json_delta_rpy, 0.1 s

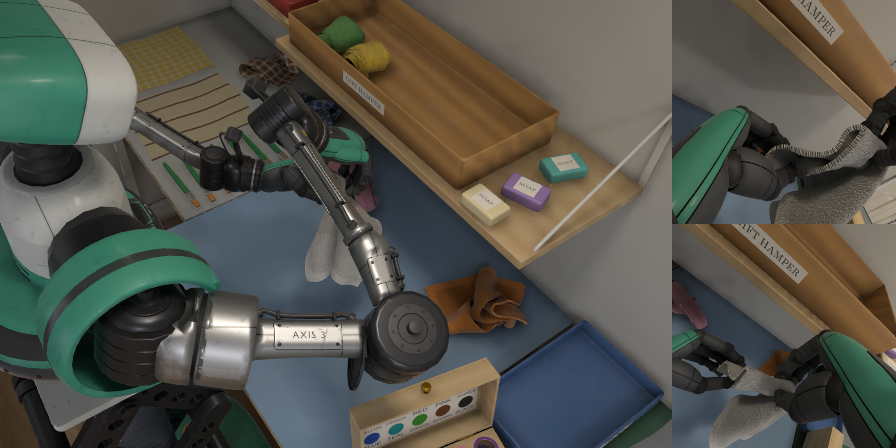R 401 -44 360, 1 -1 -100, 100 0 1, 1, tips 12 40 123, 21 56 125, 4 58 125, -13 52 122, -28 54 109. L 422 -5 275, 24 -95 -20, -97 -25 0, 3, tips 16 -40 123, 21 -58 125, 4 -58 124, -12 -55 122, -28 -56 109. Base. Camera -26 -653 1092, 38 55 -75, 83 -56 1

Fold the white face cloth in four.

{"right": {"grip": 0.00}, "left": {"grip": 0.00, "little": {"little_x": -0.1, "little_y": 1.6, "little_z": 0.0}}}
